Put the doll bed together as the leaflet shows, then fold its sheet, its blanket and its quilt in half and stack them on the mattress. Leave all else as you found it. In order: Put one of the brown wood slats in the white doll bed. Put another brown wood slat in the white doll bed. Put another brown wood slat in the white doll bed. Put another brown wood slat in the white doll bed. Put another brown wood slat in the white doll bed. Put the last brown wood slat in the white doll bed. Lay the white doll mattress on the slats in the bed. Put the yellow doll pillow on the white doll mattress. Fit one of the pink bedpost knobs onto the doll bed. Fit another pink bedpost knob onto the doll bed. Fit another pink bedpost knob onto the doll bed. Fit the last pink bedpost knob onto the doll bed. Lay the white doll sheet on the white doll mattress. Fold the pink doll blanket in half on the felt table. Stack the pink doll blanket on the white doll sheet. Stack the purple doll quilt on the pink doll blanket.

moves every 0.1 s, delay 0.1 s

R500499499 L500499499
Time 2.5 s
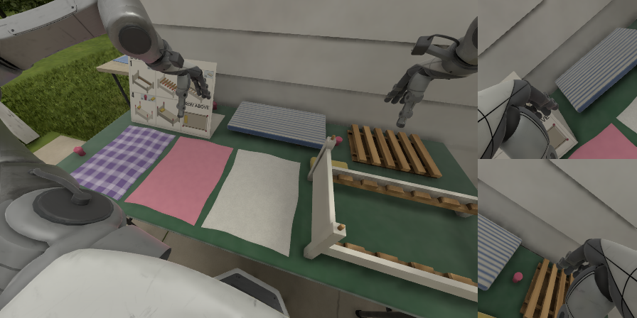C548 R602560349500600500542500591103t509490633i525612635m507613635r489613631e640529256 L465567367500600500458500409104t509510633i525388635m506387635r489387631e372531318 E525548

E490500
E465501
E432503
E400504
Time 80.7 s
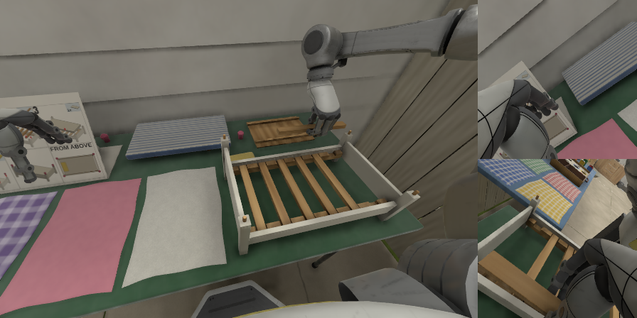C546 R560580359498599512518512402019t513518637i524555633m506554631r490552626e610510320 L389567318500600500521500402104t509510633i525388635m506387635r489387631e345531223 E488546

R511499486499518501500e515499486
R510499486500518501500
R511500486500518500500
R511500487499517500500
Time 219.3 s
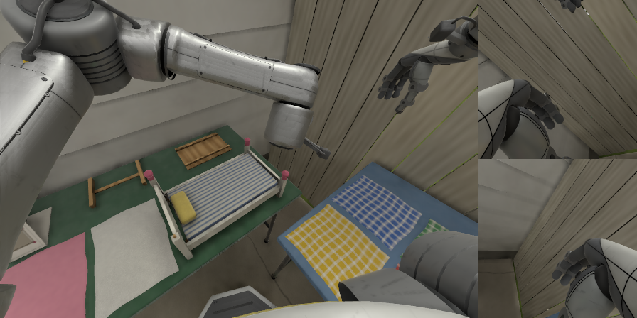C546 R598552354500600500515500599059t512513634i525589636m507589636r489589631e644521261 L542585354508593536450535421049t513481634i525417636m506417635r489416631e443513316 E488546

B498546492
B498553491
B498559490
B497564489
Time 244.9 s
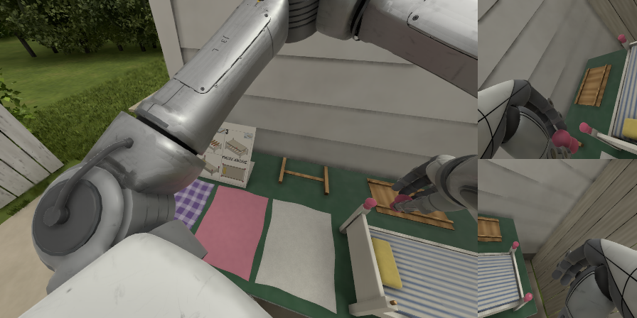C544 R659552221500600500589500546059t512513634i525589636m507589636r489589631e608523130 L583573296497597526419513443020t515470634i524434636m506434635r489439631e518497338 E542544

Lt502475492 B469446537
L499500502t501475492 B467444538
Lt501475492 B467444538
Lt501475492 B468446536
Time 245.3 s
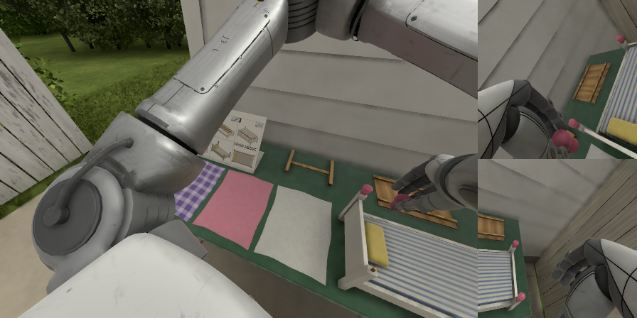C544 R659552221500600500589500546059t512513634i525589636m507589636r489589631e607522131 L583573297497597526419513443020t515470634i524434636m506434635r489439631e517497340 E542544

Lt501475492 B471451533
Lt501475492 B474457530
Lt501475492m500507497 B479464525
Lt501475492 B484473518
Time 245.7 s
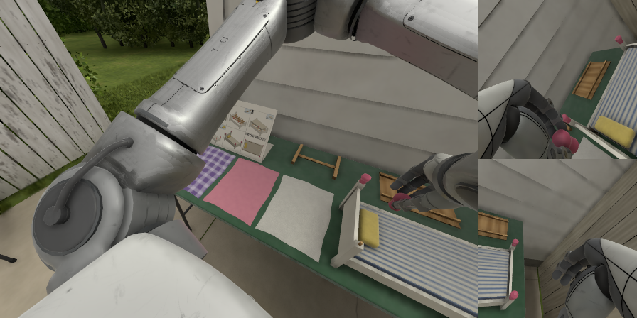C544 R659553222500600500589500546059t512513634i525589636m507589636r489589631e608522132 L583573298497597526419513443020t515470634i524434636m506434635r489439631e517497340 E542544

Lt501476492 B489483512
Lt500479494i498516494m500506498 B495492506
Lt500483495i499513495m501505498
Lt500483495
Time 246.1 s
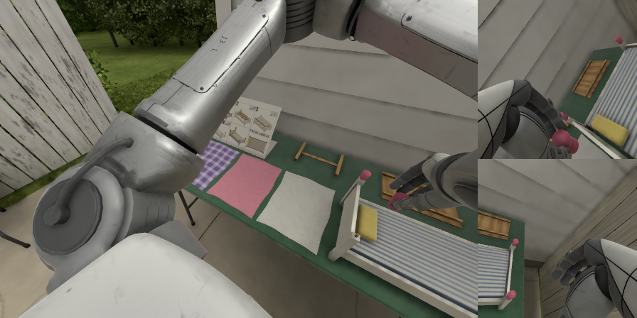C544 R659552222500600500589500546059t512513634i525589636m507589636r489589631e610522131 L583573298497597526419513443021t515470634i524434636m506434636r489439631e516497338 E542544

Lt500483495m500505498
Lt500482495
Lt500482495
Lt500482495
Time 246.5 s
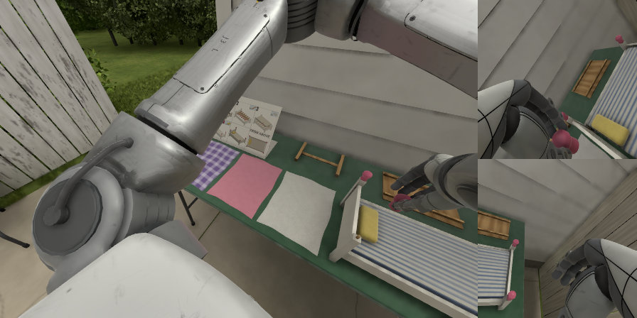C544 R659552221500600500589500546059t512513634i525589636m507589636r489589631e610522129 L583573297497597526419513443021t515471634i526435635m506434635r489439631e517497336 E542544

Lt500482495
Lt500482495
Lt500482495
Lt500482495
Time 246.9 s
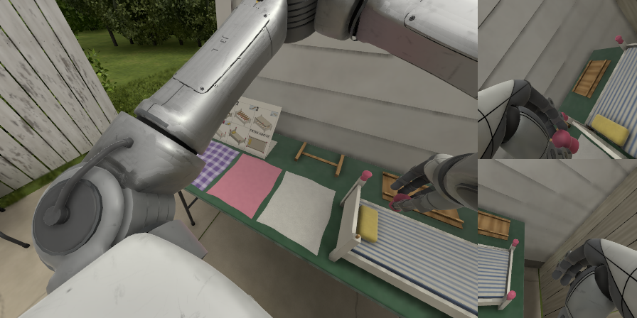C544 R659552221500600500589500546059t512513634i525589636m507589636r489589631e610522129 L583573297497597526419513443021t515471634i526435635m506434635r489439631e516497337 E542544

R498502499e501503501 L498502499t500482495e501504499
R498509499e501509501 L498509499t500482495e501511500
R498516500e501516501 L499516500t500482495e501518500
R499521501e501520501 L499522501t500482495e502523500
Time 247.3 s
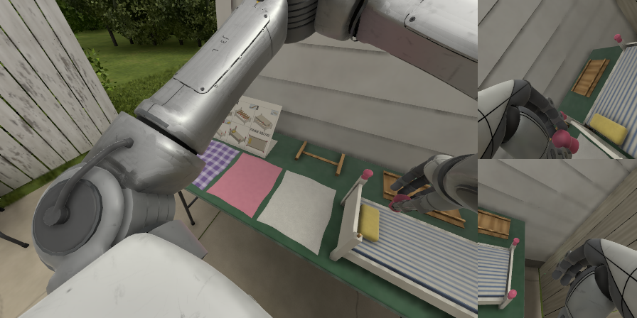C544 R659553221500600500589500546059t512513634i525589636m507589636r489589631e610522129 L583573297497597526419513443021t515471634i526435635m506434635r489439631e517496337 E542544

R499526500e500521500 L498526500t500482495e503525500
R498523500e500520500 L498523500t500482495e503524500
R498519499e501519501 L498520500t500482495e501522500
R498517499e501520501 L498518500t500482495e500521500
